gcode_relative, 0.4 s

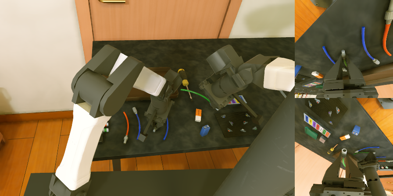R 344 -151 158, 53 8 -85, -56 78 -28, 13. L 362 41 15, 30 -13 -95, 42 91 0, 12. Camera -144 144 701, 69 -8 -72, -5 -100 6

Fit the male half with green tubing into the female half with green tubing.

T1 G91 G1 X1.8 Y-0.6 Z2.1 A-0.3 B-0.8 C0.8 S8.1
T2 G91 G1 X-6.1 Y4.6 Z31.2 A0.8 B1.4 C-0.9 S7.5
